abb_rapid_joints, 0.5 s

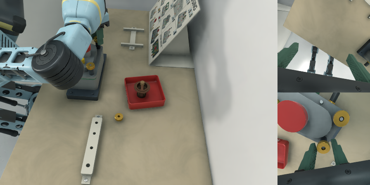R joints -30 134 92 109 113 -103 -133, 460 -209 130, 1 -1 -100, -34 94 -1, 34. L joints 155 20 -79 85 -62 112 -107, 471 82 234, 0 0 -100, 0 -100 0, 110. Torso joints 273. Base. Camera 337 -944 661, 26 61 -75, 94 -33 5
T_ROB_R: MoveAbsJ [-29.7,134.2,92.5,109.3,113.0,-103.1,-133.1], vmax, fine, tool0;
T_ROB_R: g_MoveTo 33.8;
T_ROB_L: MoveAbsJ [154.9,20.5,-78.8,85.0,-62.3,112.1,-107.1], vmax, fine, tool0;
T_ROB_L: g_MoveTo 110.0;
Set_torso [273.0];
Set_base [0.0,0.0,0.0];

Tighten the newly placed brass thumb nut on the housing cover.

T_ROB_R: MoveAbsJ [-23.1,134.1,84.1,109.3,115.6,-98.6,-98.1], vmax, fine, tool0;
T_ROB_R: g_MoveTo 0.0;
T_ROB_L: MoveAbsJ [154.9,20.4,-78.8,84.8,-62.3,112.2,-107.2], vmax, fine, tool0;
